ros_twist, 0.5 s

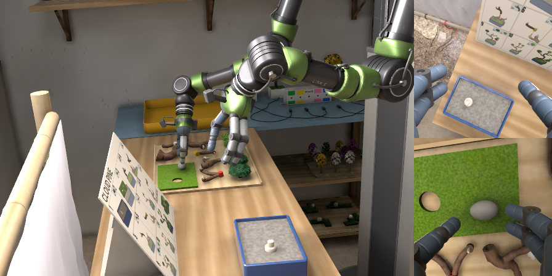R 477 -426 69, 11 -4 -99, -38 -93 -1, 53, tips 0 -36 146, 12 35 147, -12 35 147. L 608 160 311, 39 2 -92, -4 -100 -4, 85, tips 0 52 146, 12 -50 147, -12 -50 147. Base. Camera 1070 1118 734, -38 -86 -34, -90 43 -6

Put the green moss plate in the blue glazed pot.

right_twist: {linear: {x: 0.007, y: -0.004, z: -0.051}, angular: {x: -0.01, y: 0.01, z: 0.00}}
right_gripper: {position: 0.043}
right_thumb: {thumb_x: 0.000, thumb_y: 0.010, thumb_z: 0.000}
right_index: {index_x: 0.000, index_y: -0.010, index_z: -0.001}
right_middle: {middle_x: 0.000, middle_y: -0.010, middle_z: -0.001}
left_twist: {linear: {x: 0.000, y: 0.000, z: 0.000}, angular: {x: 0.00, y: 0.00, z: 0.00}}
left_gripper: {position: 0.085}
left_thumb: {thumb_x: 0.000, thumb_y: 0.000, thumb_z: 0.000}
left_index: {index_x: 0.000, index_y: 0.000, index_z: 0.000}
left_middle: {middle_x: 0.000, middle_y: 0.000, middle_z: 0.000}
cmd_vel: {linear: {x: 0.000, y: 0.000}, angular: {z: 0.000}}
